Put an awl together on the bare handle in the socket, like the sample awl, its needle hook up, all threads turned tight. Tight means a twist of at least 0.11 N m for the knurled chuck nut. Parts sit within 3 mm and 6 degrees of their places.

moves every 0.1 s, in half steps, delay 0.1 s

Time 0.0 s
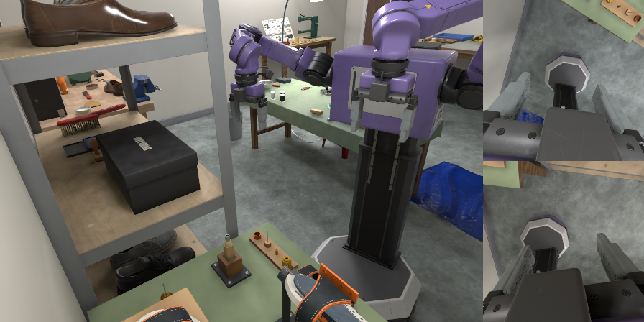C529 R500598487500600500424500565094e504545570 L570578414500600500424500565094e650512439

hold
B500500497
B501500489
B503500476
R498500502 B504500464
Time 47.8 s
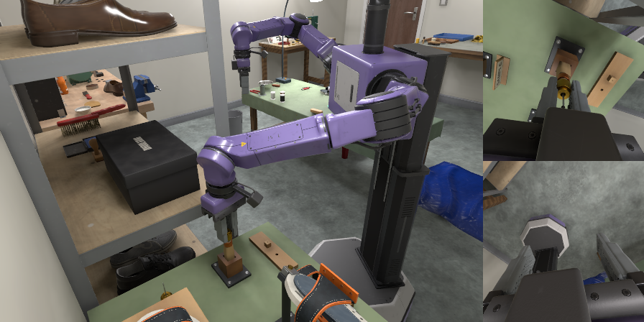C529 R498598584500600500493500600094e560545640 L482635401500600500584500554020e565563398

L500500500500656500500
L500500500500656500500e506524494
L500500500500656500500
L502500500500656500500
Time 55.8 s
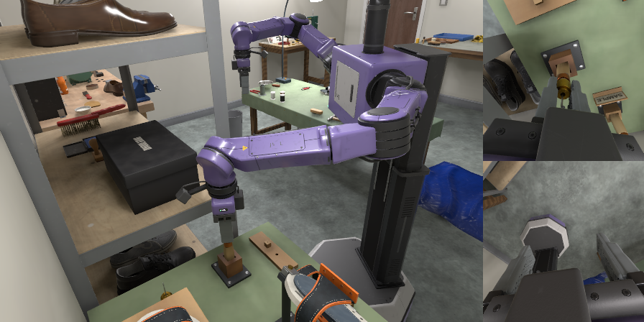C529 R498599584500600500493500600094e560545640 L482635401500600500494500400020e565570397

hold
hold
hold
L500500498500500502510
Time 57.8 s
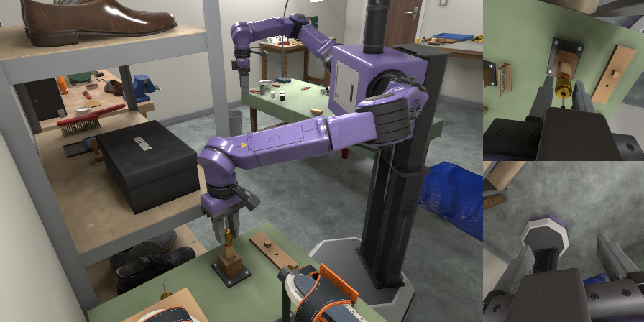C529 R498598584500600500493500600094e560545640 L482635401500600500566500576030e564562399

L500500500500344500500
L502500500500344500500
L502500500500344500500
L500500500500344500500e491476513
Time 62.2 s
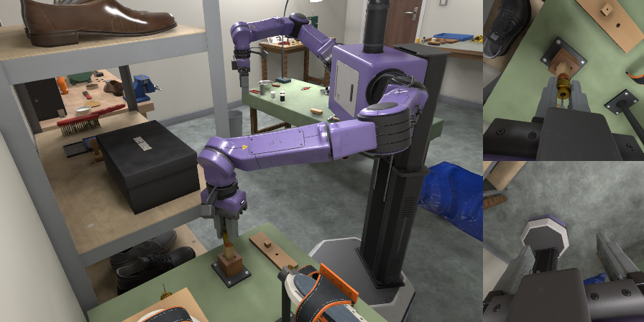C529 R498598584500600500493500600094e560545640 L482636401500600500584500446020e565567397

hold
hold
hold
L502500500500544500500
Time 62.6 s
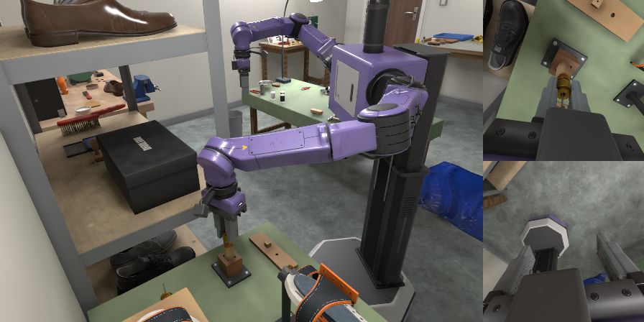C529 R498599584500600500493500600094e560545640 L482636401500600500578500438020e565568397

L502500500500580500500
L502500500500582500500
hold
hold
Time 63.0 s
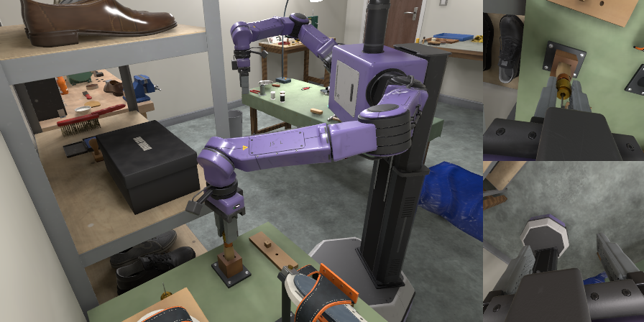C529 R498599584500600500493500600094e560545640 L482636401500600500554500416022e565568397

hold
hold
hold
L500500500500502500528
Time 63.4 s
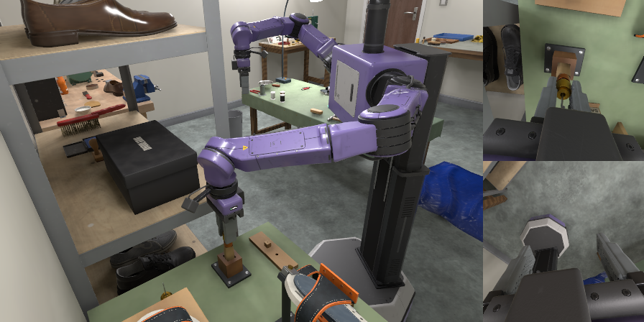C529 R498598584500600500493500600094e560545640 L483636401500600500549500413022e565568397

hold
hold
hold
L500494500
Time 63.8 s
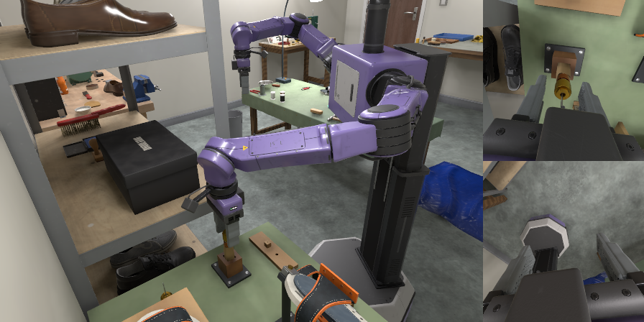C529 R498598584500600500493500600094e560545640 L482636401500600500549500413050e565568397

L500468500
L500438500
L502402500
L512384499e514468497
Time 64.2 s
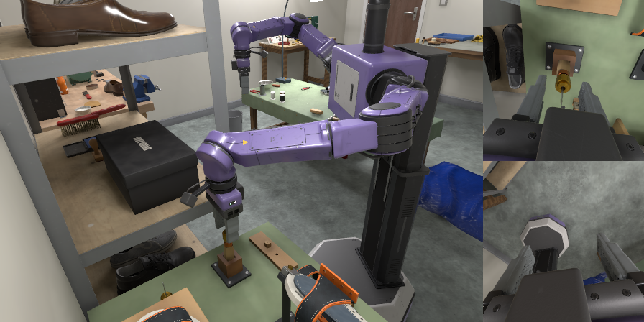C529 R498599584500600500493500600094e560545640 L482628401500600500549500413050e566566397

L542394495e543478481
L574418492e570492468
L590452491
L586476491
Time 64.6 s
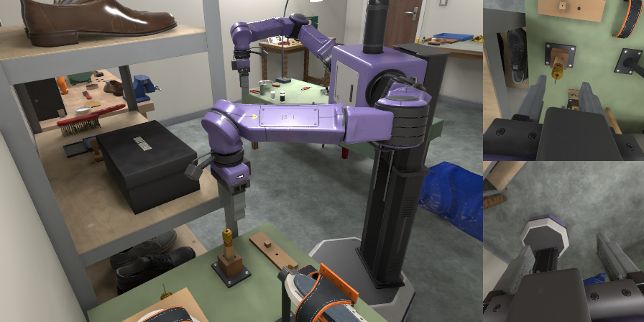C529 R498599584500600500493500600094e560545640 L489615400500600500549500413050e571563395

L560492494
hold
hold
hold
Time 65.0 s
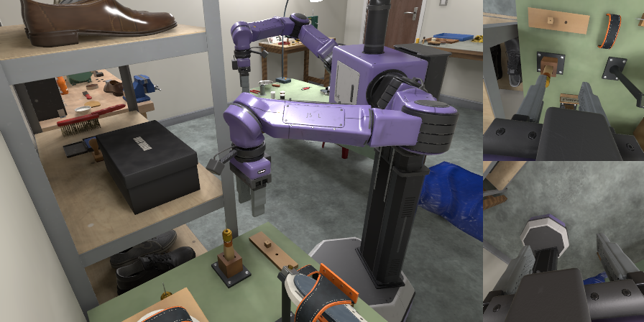C529 R498598584500600500493500600094e560545640 L498613399500600500549500413050e581565390

L502502500
hold
L502500500
hold
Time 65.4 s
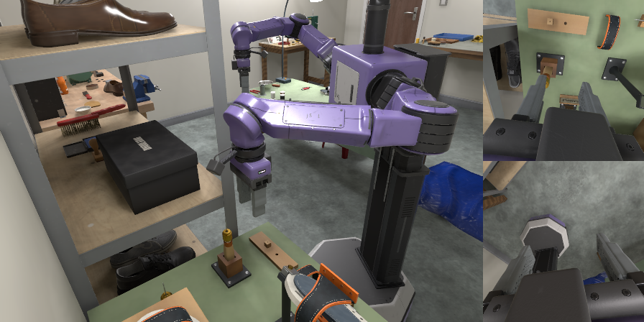C529 R498598584500600500493500600094e560545640 L498613399500600500549500413050e581565390

hold
hold
hold
hold
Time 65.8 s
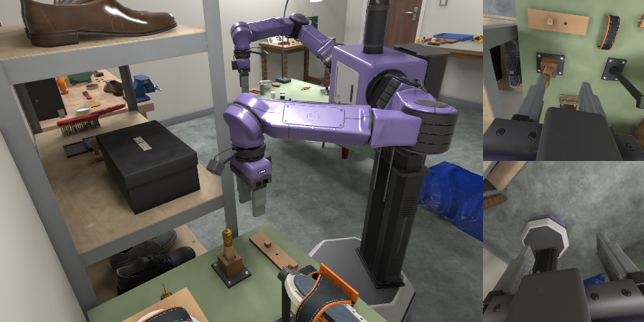C529 R498598584500600500493500600094e560545640 L498613399500600500549500413050e581565390

hold
hold
hold
hold
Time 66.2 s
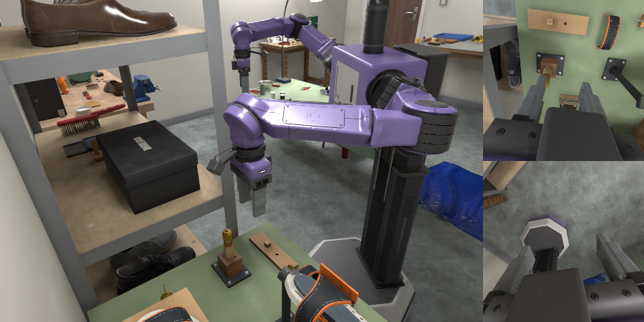C529 R498598584500600500493500600094e560545640 L498613399500600500549500413050e581565390

done
